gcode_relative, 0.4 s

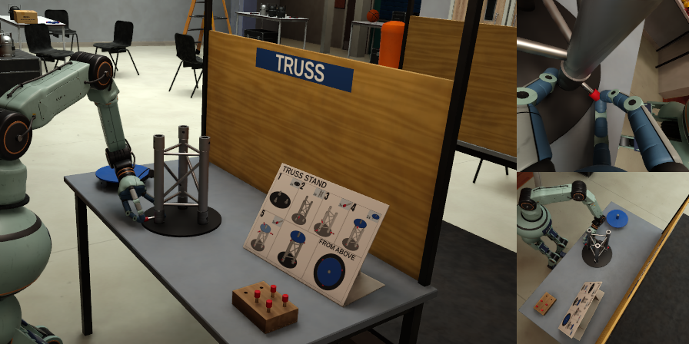R 394 11 753, -20 -80 -57, -98 15 13, 40, tips 0 -74 145, 3 1 145, -7 0 146. Base. Camera -548 -1309 1484, 70 63 -33, 68 -73 6

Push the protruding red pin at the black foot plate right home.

G91 G1 X9.1 Y-3.9 Z1.5 A0.8 B1.3 C2.7 S51.5
M100 (thumb) 0.0 -0.9 0.5
M100 (index) 2.8 2.0 1.9
M100 (middle) -2.2 2.3 2.6
